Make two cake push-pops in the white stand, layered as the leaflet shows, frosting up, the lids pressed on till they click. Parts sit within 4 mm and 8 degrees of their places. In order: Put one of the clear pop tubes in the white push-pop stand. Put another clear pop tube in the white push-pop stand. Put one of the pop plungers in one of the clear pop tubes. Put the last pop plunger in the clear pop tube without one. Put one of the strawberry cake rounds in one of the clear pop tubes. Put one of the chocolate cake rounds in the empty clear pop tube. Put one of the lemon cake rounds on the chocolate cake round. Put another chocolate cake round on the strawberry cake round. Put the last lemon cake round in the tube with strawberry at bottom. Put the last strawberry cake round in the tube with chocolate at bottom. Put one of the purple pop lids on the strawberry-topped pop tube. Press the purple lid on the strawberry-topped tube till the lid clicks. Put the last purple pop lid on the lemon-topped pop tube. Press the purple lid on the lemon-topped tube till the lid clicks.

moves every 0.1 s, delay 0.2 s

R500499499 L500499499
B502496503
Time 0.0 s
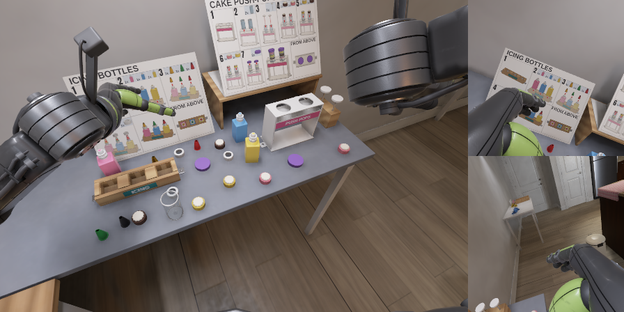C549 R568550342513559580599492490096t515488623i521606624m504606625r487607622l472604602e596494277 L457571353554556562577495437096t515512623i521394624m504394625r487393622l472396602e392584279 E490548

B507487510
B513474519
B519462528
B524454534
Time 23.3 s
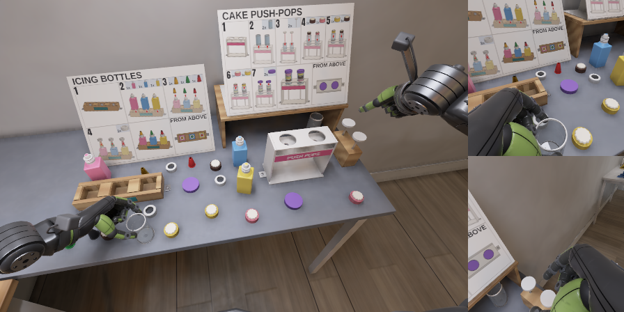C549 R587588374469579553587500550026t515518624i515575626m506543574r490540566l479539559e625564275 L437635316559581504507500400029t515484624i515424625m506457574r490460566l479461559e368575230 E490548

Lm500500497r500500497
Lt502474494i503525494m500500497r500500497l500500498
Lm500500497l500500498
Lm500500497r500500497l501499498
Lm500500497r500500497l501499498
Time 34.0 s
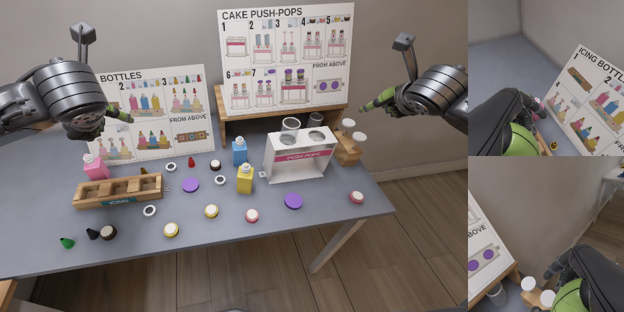C549 R587588374469579553587500550026t515518624i515575626m506543574r490540566l479539559e625564275 L428581351517578560598484493041t515491624i515415625m506456574r490460566l479461559e383552278 E490548

L464496493499487499500e492498488
L475497495499491499500
L489498497
hold
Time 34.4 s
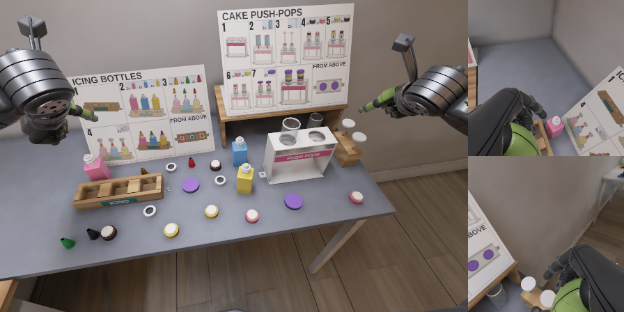C549 R587588374469579553587500550026t515518624i515575626m506543574r490540566l479539559e625564275 L412580348507579560598482512041t515491624i515415625m506456574r490460566l479461559e379551272 E490548

hold
hold
hold
hold
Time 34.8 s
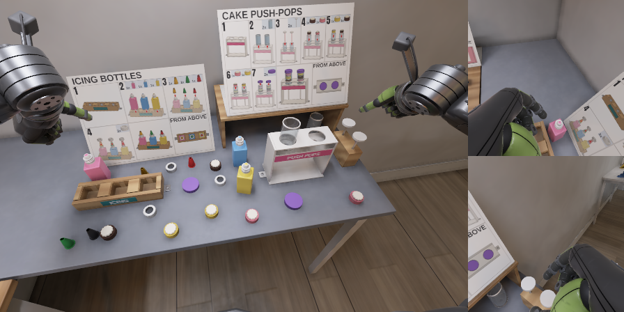C549 R587588374469579553587500550026t515518624i515575626m506543574r490540566l479539559e625564275 L411579348506579560598482513041t515491624i515415625m506456574r490460566l479461559e378551272 E490548

B500497500
B500493501
B499488502
B499483502
B499478502
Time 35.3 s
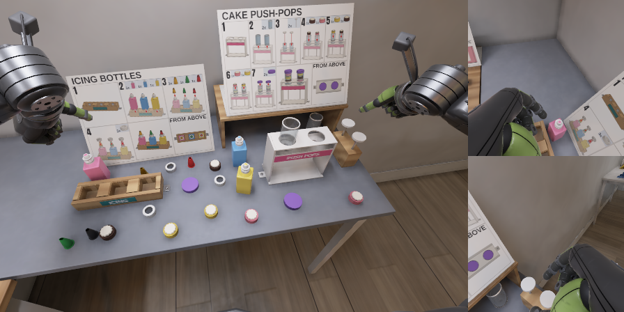C549 R587587374469579553587500550026t515518624i515575626m506543574r490540566l479539559e627564275 L412580348507579560598482513041t515491624i515415625m506456574r490460566l479461559e380551272 E490548

B499474503
L501499499 B498469504
B498465505
B498461505
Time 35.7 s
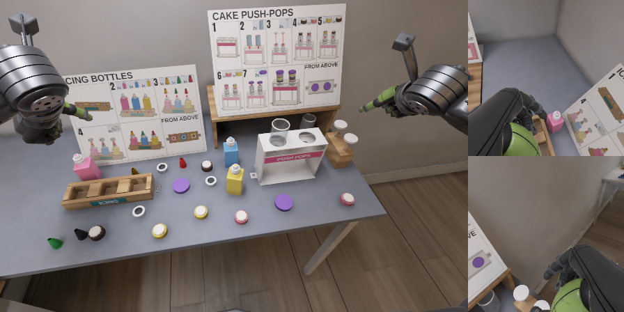C549 R587588374469579553587500550026t515518624i515575626m506543574r490540566l479539559e628564275 L412580348507579560598482513041t515491624i515415625m506456574r490460566l479461559e381551272 E490548

B498457505
B497453505
B497450506
B498447507
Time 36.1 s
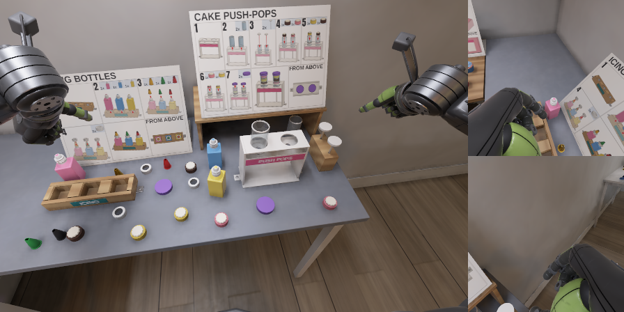C549 R587587374469579553587500550026t515518624i515575626m506543574r490540566l479539559e629564275 L411580348507579560598482513041t515491624i515415625m506456574r490460566l479461559e382551272 E490548

B498444507
B497441507
B497439507
B497438508
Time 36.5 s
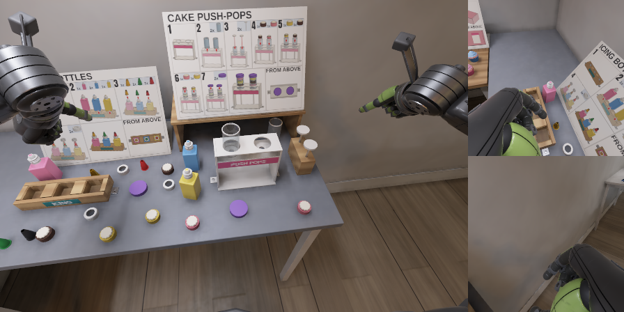C549 R587588374469579553587500550026t515518624i515575626m506543574r490540566l479539559e629564275 L411580348507579560598482513041t515491624i515415625m506456574r490460566l479461559e382551272 E490548

B497436508
L499499499500499500500 B497435508
L500499499 B497435508
B496435508
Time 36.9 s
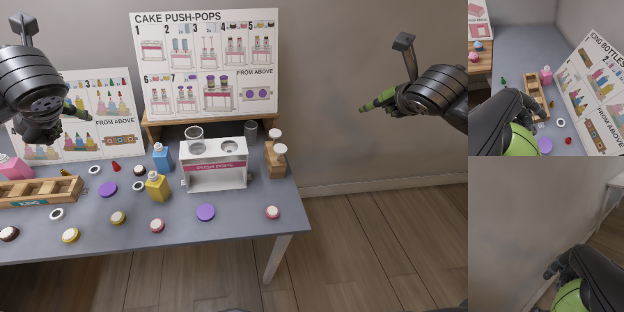C549 R587588374469579553587500550026t515518624i515575626m506543574r490540566l479539559e629564276 L411580348506579560598482513041t515491624i515415625m506456574r490460566l479461559e382551273 E490548

B496435508
B497435508
B497436508
B497437508
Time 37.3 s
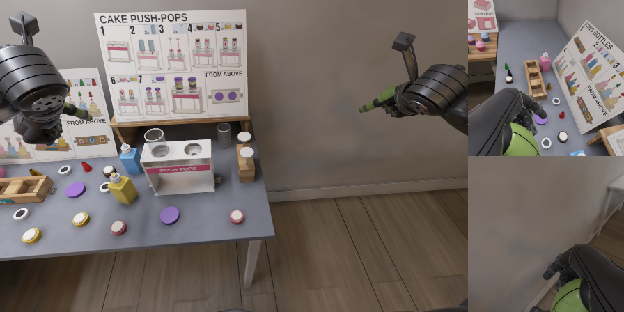C549 R587588374469579553587500550026t515518624i515575626m506543574r490540566l479539559e629564276 L411579348506579560597482514041t515491624i515415625m506456574r490460566l479461559e382551273 E490548

B497439508
B497441507
B497444507
B498446507
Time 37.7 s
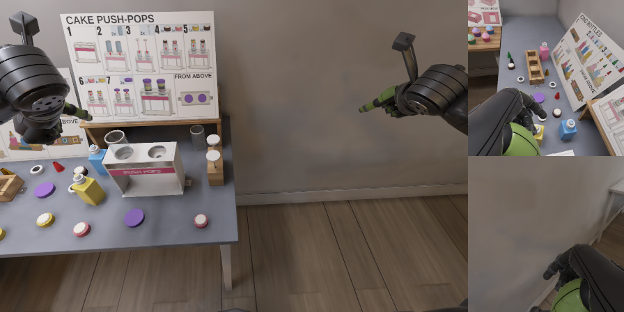C549 R587588374469579553587500550026t515518624i515575626m506543574r490540566l479539559e628564275 L411579348506579560598482514041t515491624i515415625m506456574r490460566l479461559e381551273 E490548

B498449506
B497452505
B497456505
B498460505
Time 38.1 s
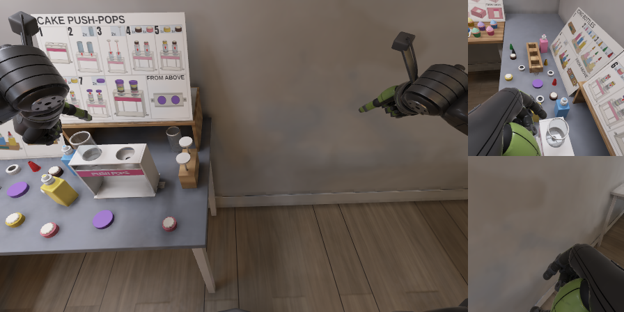C549 R586588374469579553587500550026t515518624i515575626m506543574r490540566l479539559e627564275 L411579348506579560598482514041t515491624i515415625m506456574r490460566l479461559e381551272 E490548

B498464505
B498468504
B499472504
B499477503
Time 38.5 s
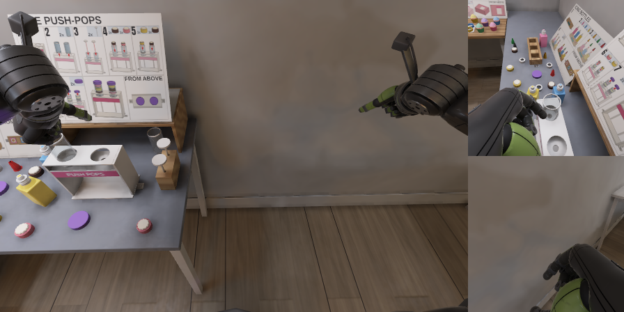C549 R586588374469579553587500550026t515518624i515575626m506543574r490540566l479539559e626564275 L411579348506579560598482514041t515491624i515415625m506456574r490460566l479461559e379551272 E490548

B499482502
B499487501
B500491501
hold
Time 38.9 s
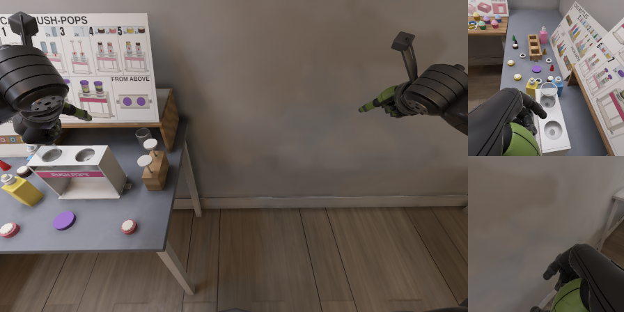C549 R586588374469579553587500550026t515518624i515575626m506543574r490540566l479539559e625564275 L411579348506580560598482514041t515491624i515415625m506456574r490460566l479461559e378551272 E490548

hold
hold
hold
hold
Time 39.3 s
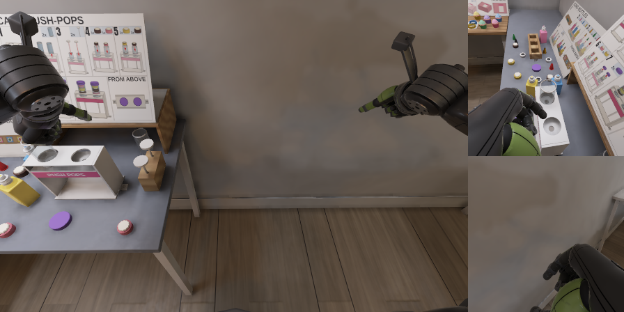C549 R586588374469579553587500550026t515518624i515575626m506543574r490540566l479539559e625564275 L411580348506579560597482514041t515491624i515415625m506456574r490460566l479461559e378551272 E490548

hold
hold
hold
hold
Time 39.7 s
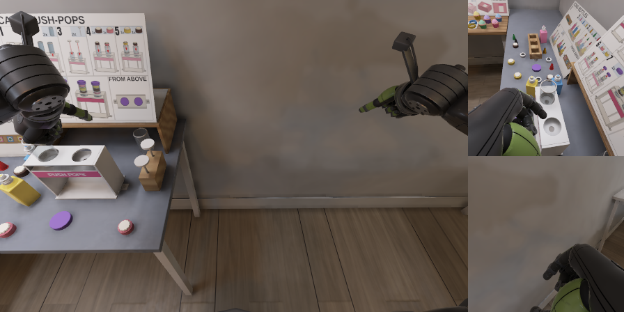C549 R587588374469579553587500550026t515518624i515575626m506543574r490540566l479539559e625564275 L411579348506579560597482514041t515491624i515415625m506456574r490460566l479461559e379551273 E490548

L506510507500501500500t500499500i500501500
L514522516
L518529521500502500500
L518530523
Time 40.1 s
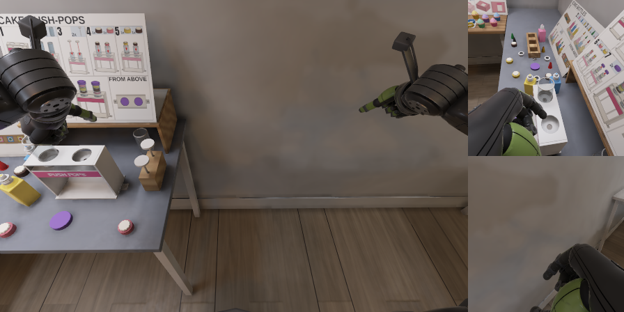C549 R587588374469579553587500550026t515518624i515575626m506543574r490540566l479539559e625564275 L415584352506580560598482513040t515491624i515416625m506456574r490460566l479461559e381554276 E490548

L513532524500501500500
L508534524501501500500e515512515
L503535524501501500500
L499534524
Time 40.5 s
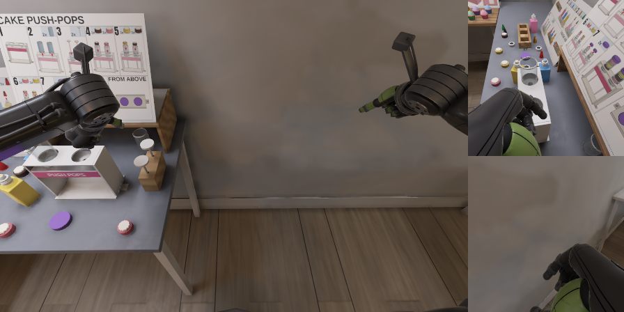C549 R587588374469579553587500550026t515518624i515575626m506543574r490540566l479539559e625564274 L421599363508580560598483511040t515491624i515416625m506456574r490460566l479461559e388559283 E490548

L497531522
L497528519
L498522515
L499515511
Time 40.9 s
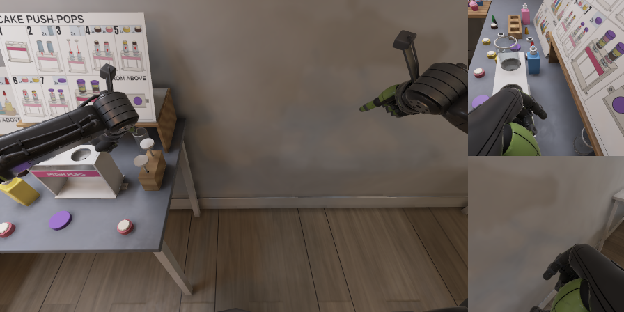C549 R587587374469579553587500550026t515518624i515575626m506543574r490540566l479539559e625564275 L421613373508580560598482510040t515491624i515416625m506456574r490460566l479461559e394566288 E490548

L499507506
L498502501
hold
hold
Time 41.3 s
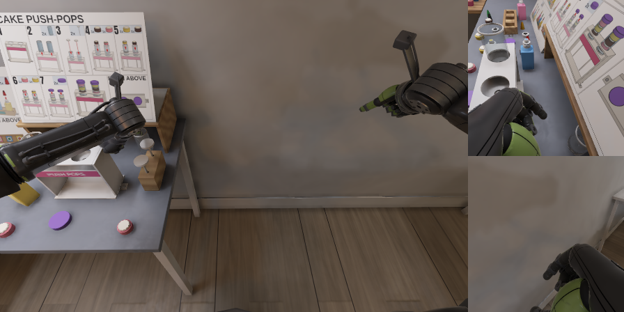C549 R587587374469579553587500550026t515518624i515575626m506543574r490540566l479539559e625564274 L420618376508580560598482510040t515491624i515416625m506456574r490460566l479461559e396568289 E490548

L499504505
L498510511e511501508
L498513514
L497513514
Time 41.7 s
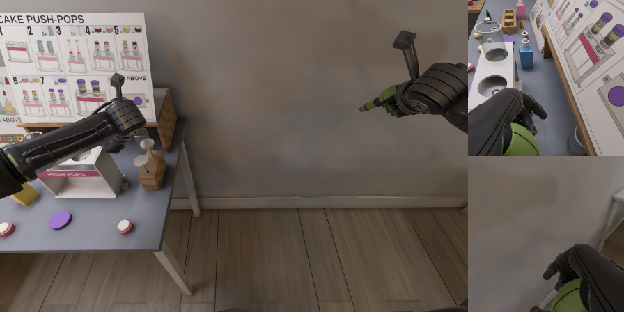C549 R587587374469579553587500550026t515518624i515575626m506543574r490540566l479539559e625564275 L420620379508580560598482510040t515491624i515416625m506456574r490460566l479461559e398569291 E490548

L497514513
L498513513
L498511512504505500500
L497509510509510499500
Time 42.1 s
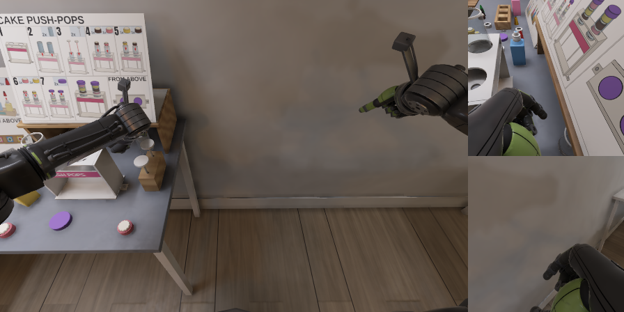C549 R587588374469579553587500550026t515518624i515575626m506543574r490540566l479539559e625564274 L419627385508580560598482510040t515491624i515416625m506456574r490460566l479461559e404572293 E490548

L496509509511512499500
L496510509511512499500
L497510509511512499500
L498509510510512499500
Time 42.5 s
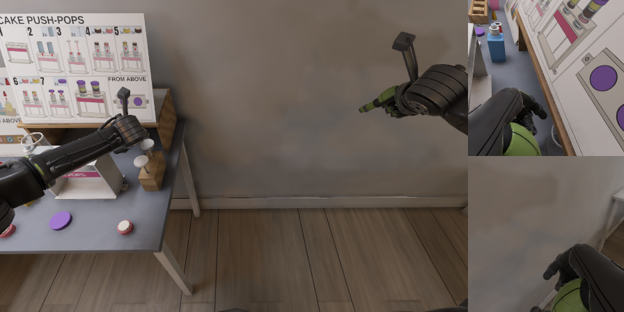C549 R587588374469579553587500550026t515518624i515575626m506543574r490540566l479539559e625564274 L419631391519570568598481492039t515491624i515416625m506456574r490460566l479461559e401576290 E490548

L498508508509511499500e496514491
L498506506508509499500e499518492
L498504504506506499500e501515493
L498502503504504499500e502510497
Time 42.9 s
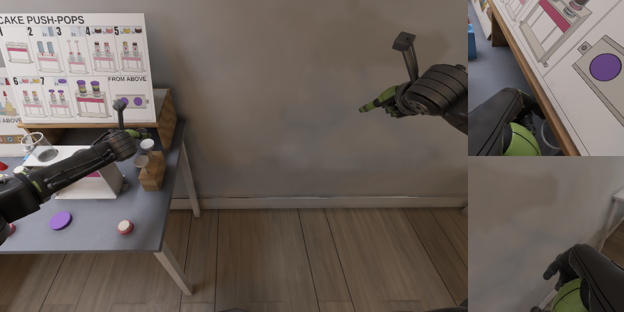C549 R587588374469579553587500550026t515518624i515575626m506543574r490540566l479539559e625564274 L419635395532560573595482474039t515491624i515416625m506456574r490460566l479461559e399581286 E490548

L499501501502503500500
L499500500501501500500
hold
hold
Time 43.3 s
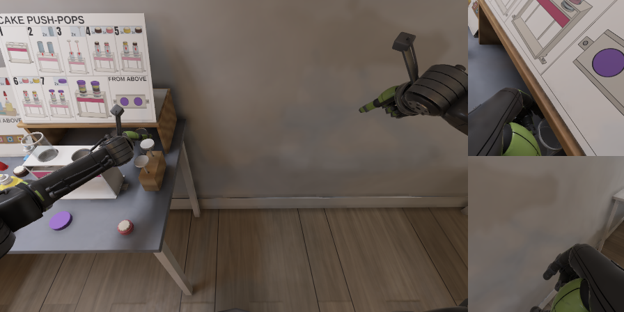C549 R587588374469579553587500550026t515518624i515575626m506543574r490540566l479539559e625564274 L419636397535558574593483469039t515491624i515416625m506456574r490460566l479461559e399584285 E490548

Lt500496500i500505500
hold
Lt500496500i500505500
Lt500496500i500505500
Li500505500
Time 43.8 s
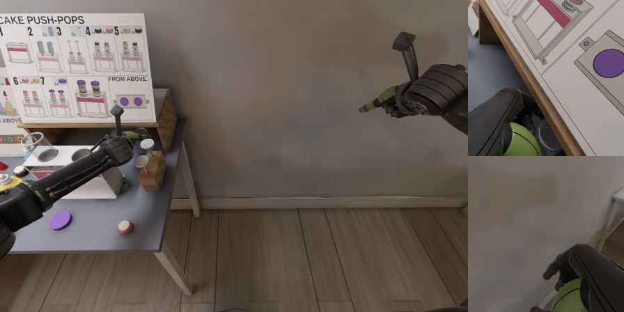C549 R587588374469579553587500550026t515518624i515575626m506543574r490540566l479539559e625564274 L419636397535557574594482469034t515488624i515420625m506456574r490460566l479461559e399584285 E490548

Lt500496500i500505500
Lt500501500i500501500
Lt500491499i501509499m500500499r500500499l500500499
Lt501481497i502518496m500500497r500500497l500500498
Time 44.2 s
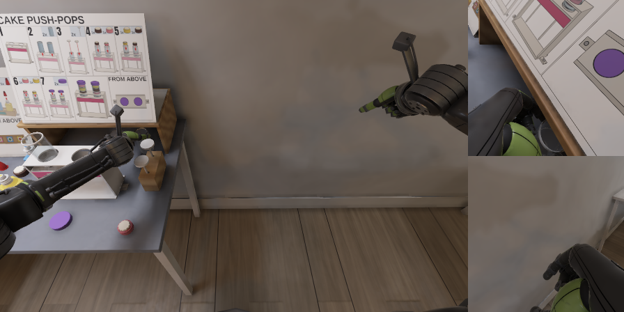C549 R587588374469579553587500550026t515518624i515575626m506543574r490540566l479539559e625564274 L419636397535557574594482469030t515485625i515424625m506456574r490460566l479461559e399584285 E490548

Lt502473494i503525493l501500497
Lm500500497r500500497
Lt502473494i503526493m500500497r500500497l501499497
Lm500500497
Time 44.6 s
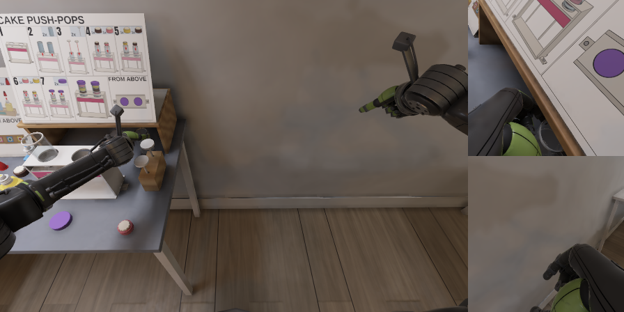C549 R587588374469579553587500550026t515518624i515575626m506543574r490540566l479539559e625564274 L419636397535557574594482469027t515483624i515426625m506456571r490460563l479461557e399584285 E490548

Lm500500497r500500497l500500498
Lm500500497r500500497l500500498
L499499498500499500500
L500495494496495501500m500500497r499499498l500499498
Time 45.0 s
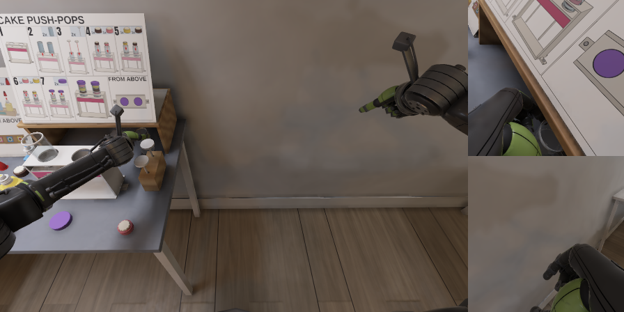C549 R587588374469579553587500550026t515518624i515575626m506543574r490540566l479539559e625564274 L419636397535557574594482469027t515483624i514426625m506456567r491460559l479460554e399584285 E490548

L501491489492490501500
L502488488490488501500
L502488488490488501500m500499498r500499499l500499499
L502487488490488501500
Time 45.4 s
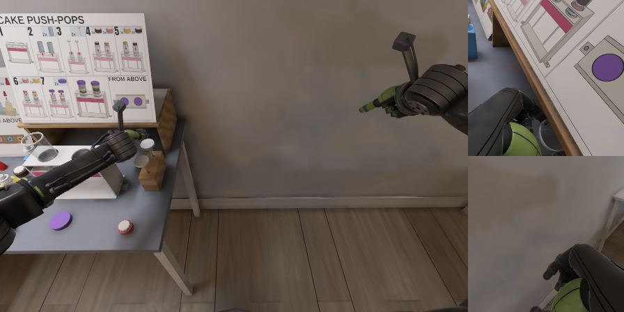C549 R587588374469579553587500550026t515518624i515575626m506543574r490540566l479539559e625564274 L419633393525565572597482483027t515483624i514426625m506456565r490459558l479459552e400582286 E490548

L501487488489488501500
L502488488489488500500r500499499
L502488487490488500500
L501486486494493501500e502490505
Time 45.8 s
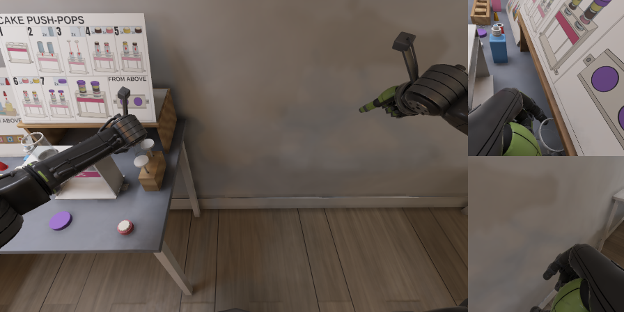C549 R587588374469579553587500550026t515518624i515575626m506543574r490540566l479539559e625564274 L419629388512576564598482503027t515483624i514426625m506455563r490458557l478459551e403579290 E490548

L501485485
L500483483
L501482481
L501478479
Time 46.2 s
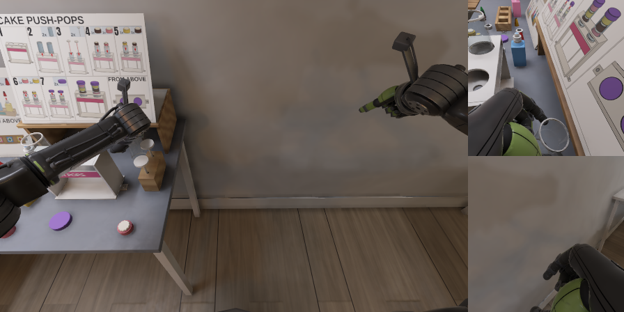C549 R587588374469579553587500550026t515518624i515575626m506543574r490540566l479539559e625564274 L420623381508580560598483510027t515483624i514426625m506455563r490458556l478459551e401575290 E490548

L502476478t501473494r500499499
L501472478
L501469477e487485494
L501468477
